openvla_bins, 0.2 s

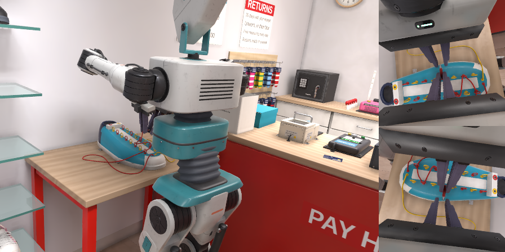R -200 28 1603, -41 91 11, -72 -39 58, 20. L -229 20 1565, -5 84 55, 71 41 -57, 7. Base. Camera 1357, 10 -96 -26

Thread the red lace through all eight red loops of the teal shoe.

128 128 128 128 128 128 41 119 103 108 132 127 133 1 128 128 128
